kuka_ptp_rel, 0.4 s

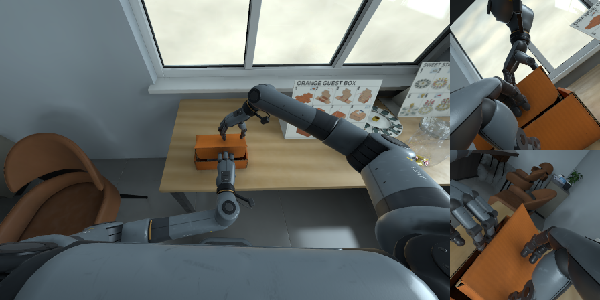R joints 56 41 -56 90 95 -65 -43, 565 -24 919, -5 0 -100, -3 100 1, 59, tips 17 9 123, 27 85 125, 6 85 124, -16 85 121. L joints 13 27 -76 101 -66 -79 101, 452 -4 870, 72 5 -69, -69 -4 -72, 45, tips 17 -16 124, 26 -77 125, 6 -77 124, -15 -78 121. Torso joints 689. Base. Head 1 55. Camera 122 2 1433, 58 1 -82, 2 -100 0

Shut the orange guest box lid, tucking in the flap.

R: PTP_REL {A1 -1.78, A2 1.84, A3 -0.50, A4 4.23, A5 -1.70, A6 1.62, A7 1.17}
R: GRIP(59.1)
L: PTP_REL {A1 -0.12, A2 0.31, A3 -1.64, A4 -0.64, A5 -0.66, A6 -1.11, A7 1.58}
L: GRIP(46.0)
